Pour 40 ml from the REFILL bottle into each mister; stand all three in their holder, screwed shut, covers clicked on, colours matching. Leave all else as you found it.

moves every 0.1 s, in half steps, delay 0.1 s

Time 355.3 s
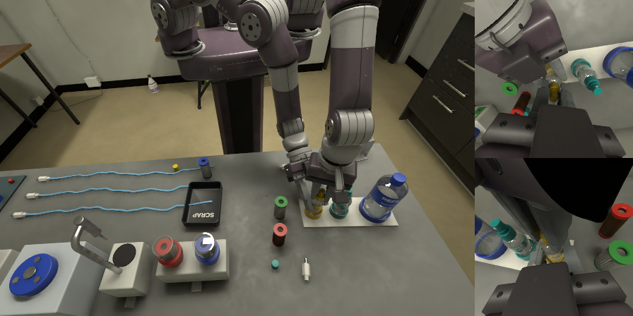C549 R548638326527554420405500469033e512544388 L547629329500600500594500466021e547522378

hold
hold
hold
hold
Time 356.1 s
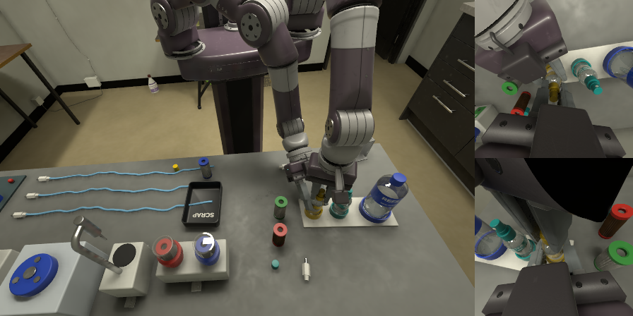C549 R548638326526554420405500469033e512544388 L546629329500600501594501466021e546522378

L498502502498584500500
L498504502498606498500
L498504502500612498500
R500498502 L500502502500612498500
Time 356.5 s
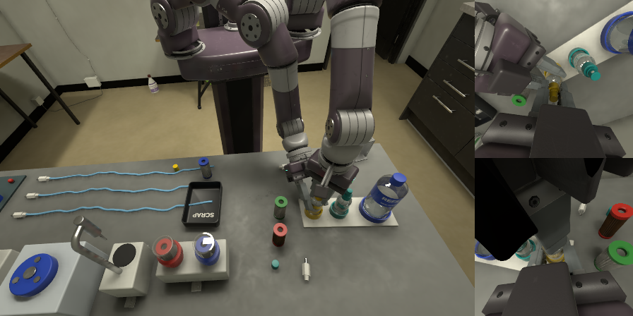C549 R548638326527553420405501469033e512544388 L546629329499600500567501426021e547522378

L500502502498614498500
L500502504498612498500
L498502502498612498500
L498502502500612498500
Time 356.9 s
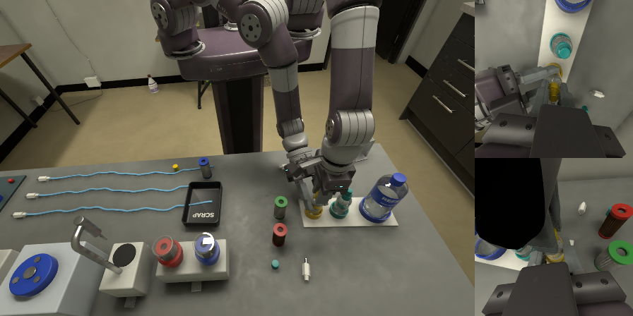C549 R548638326526553420405500469033e512544388 L547629329499600500493500400021e547522378

L498502502500614498500
L500502504500614498500
L500502504498614498500
L500502504500612498500
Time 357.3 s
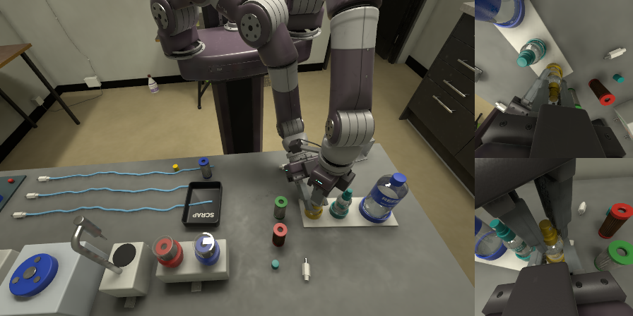C549 R548638326527554420405501469033e512544388 L546629328499600500423499437021e547522378

L500502504500612498500
L500502504500614496500
L500502504498612496500
L500502504498614496500
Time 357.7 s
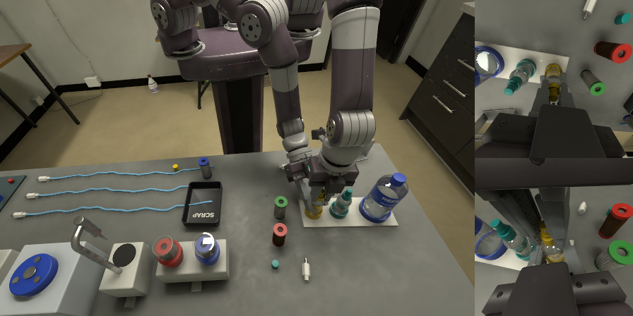C549 R549638326527553420405501469033e512544389 L546630328498600500401498512021e547523378

L500502504500614496500
L500502504500614496500
L500502502498614496500
L500502502498614498500
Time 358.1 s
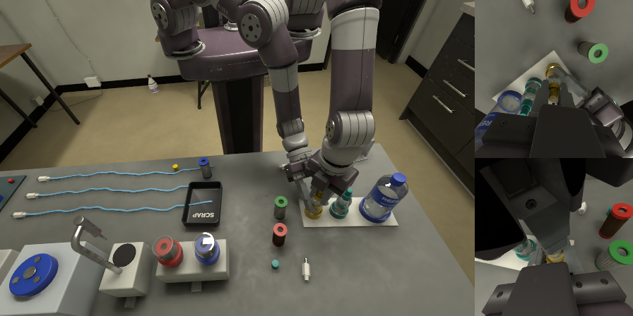C549 R549638326527553420405501469033e512544389 L546630329499600501440499580021e547523378

L500502502498612498500
L500502502496612498500
L500502502496612498500
L500502502498614498500
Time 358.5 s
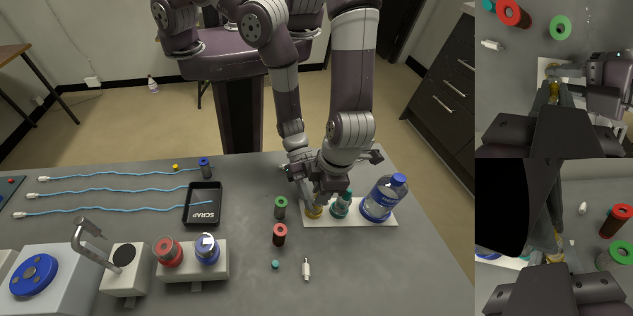C549 R549638326527553420405501469033e512544389 L546630329499600501517499599021e547523378

L500502502498614498500
L500502502498614498500
L500502502498608498500
L500502502498572498500
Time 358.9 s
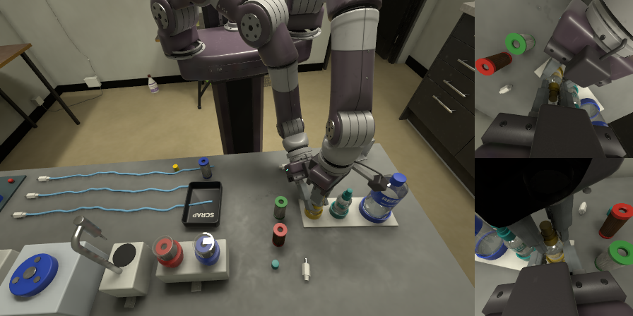C549 R549638326527554420405501469033e512544388 L546630329499600501583501556021e547523378

L500502502498530498500
hold
hold
L498498502500500500510
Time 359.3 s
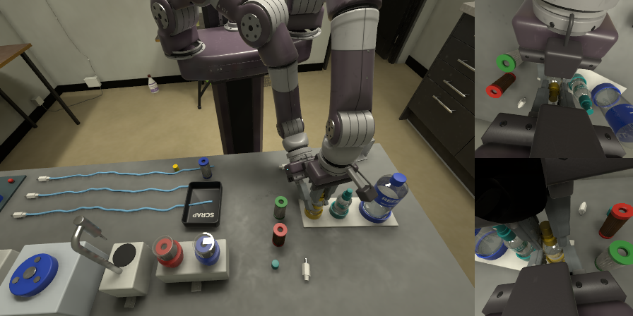C549 R549638326527553420405501469033e512544388 L547630329499600500597501526021e547523378

hold
hold
hold
L498498502500494498500
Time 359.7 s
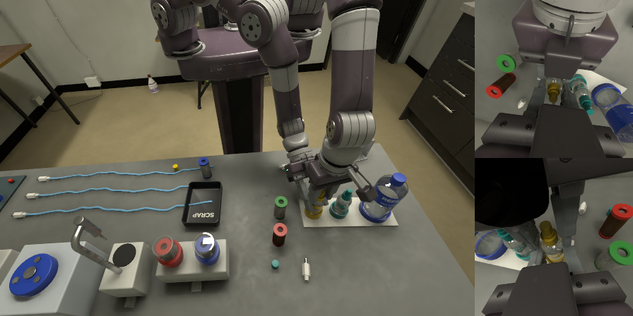C549 R549638326526554420405500469033e512544388 L546630329498600501597501526031e547523378

L500500502500460498500
L500500500500422498500
L500500502502400500500
L498498502502394500500
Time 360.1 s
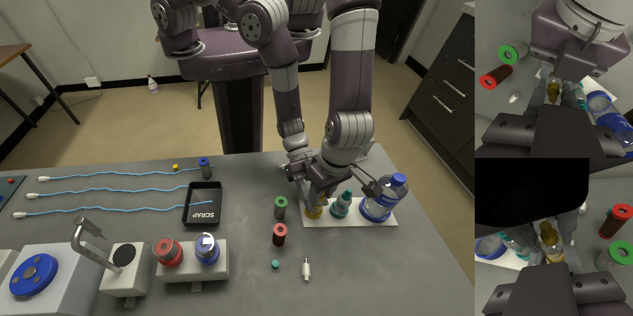C549 R549638326527554420405500469033e512544388 L547630329499600500586500551031e547523378

L498498502500392500500
L498498500500394500500
L498498502502392500500
L498498502502394500500
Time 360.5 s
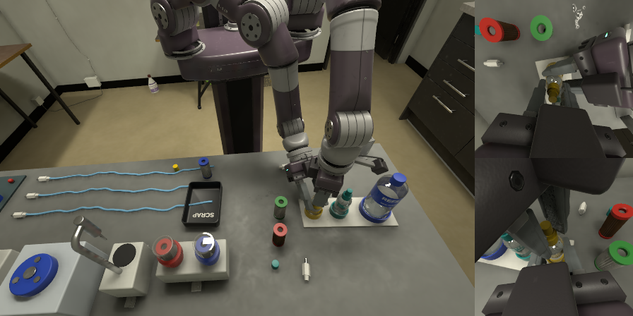C549 R549638326526554420405500469033e512544388 L547630329499600500517500598031e547523378

L498498502500394500500
L498498502500392500500
L498498502502392500500
L498498502502394500500
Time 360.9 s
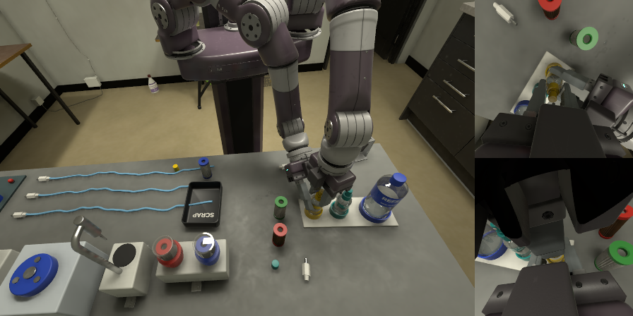C549 R549638326526554420405500469033e512544388 L547630329500600500443500582031e546523378

L498498502500396500500
L498498502500394500500
L500498502500392502500
L500498502500392502500
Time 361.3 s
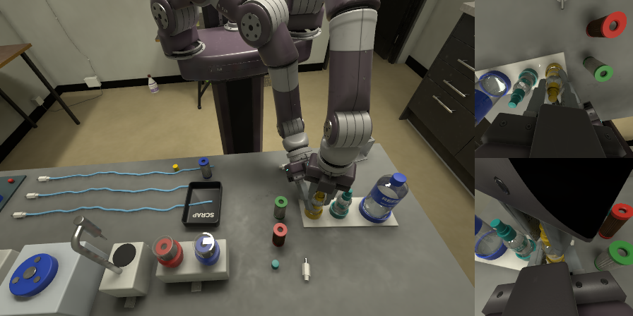C549 R549638326526554420405500469033e512544388 L546630329500600500405500530031e546523378

L498498502502392500500
L498498502502396500500
L498498500500394500500
L498496502500394500500
